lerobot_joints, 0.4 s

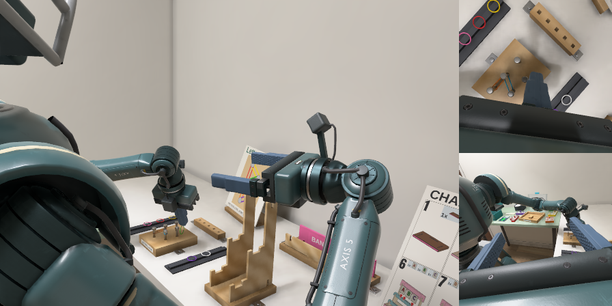R joints 41 30 -14 103 -52 88 -52, 391 -98 340, -32 95 -7, 94 32 9, 110. L joints 45 46 -49 107 -141 97 73, 509 283 75, 36 21 -91, 50 -86 0, 0. Torso joints 377. Base. Camera -9 -586 530, 59 77 -25, 80 -60 3
{"right_j1.pos": 41.3, "right_j2.pos": 30.3, "right_j3.pos": -14.2, "right_j4.pos": 102.7, "right_j5.pos": -51.8, "right_j6.pos": 87.5, "right_j7.pos": -52.4, "right_grip.pos": 100, "left_j1.pos": 45.3, "left_j2.pos": 46.1, "left_j3.pos": -48.6, "left_j4.pos": 107.4, "left_j5.pos": -141.0, "left_j6.pos": 96.9, "left_j7.pos": 73.0, "left_grip.pos": 0, "t1.pos": 376.8, "forward.pos": 0.0, "left.pos": 0.0, "turn_left.pos": 0.0}

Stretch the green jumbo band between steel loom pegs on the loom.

{"right_j1.pos": 41.3, "right_j2.pos": 30.3, "right_j3.pos": -14.2, "right_j4.pos": 102.7, "right_j5.pos": -51.8, "right_j6.pos": 87.5, "right_j7.pos": -52.4, "right_grip.pos": 100, "left_j1.pos": 43.4, "left_j2.pos": 49.4, "left_j3.pos": -47.5, "left_j4.pos": 109.3, "left_j5.pos": -140.0, "left_j6.pos": 95.4, "left_j7.pos": 72.7, "left_grip.pos": 0, "t1.pos": 376.8, "forward.pos": 0.0, "left.pos": 0.0, "turn_left.pos": 0.0}
